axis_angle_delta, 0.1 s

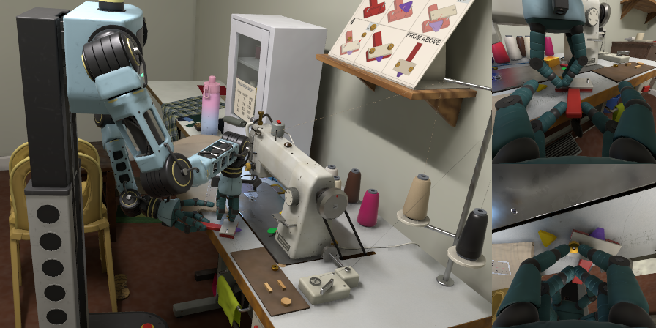R 365 -34 33, -5 0 -100, 0 -100 0, 11, tips 19 -13 131, 19 14 130, -19 6 130, -19 -6 130. L 303 -43 25, 95 -29 -8, -30 -96 0, 112, tips 19 70 129, 19 -59 132, -19 -18 131, -19 18 131. Base. Camera 178 -1288 738, 17 90 -39, 99 -15 8

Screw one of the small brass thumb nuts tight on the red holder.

right position: 0.0 0.4 -0.1; rotation: 0.00 0.00 -1.00 13.0; gripper: 0.0; thumb: 0.0 0.5 -0.2; index: 0.0 -0.7 -0.2; middle: 0.0 -0.6 -0.3; ring: 0.0 0.6 -0.3
left position: 0.0 0.0 0.0; rotation: 0.60 0.79 -0.11 0.1; gripper: 11.1; thumb: 0.0 -0.1 0.0; index: 0.0 0.1 0.0; middle: 0.0 1.3 -0.5; ring: 0.0 -1.3 -0.5
base: 0.0 0.0 0.0
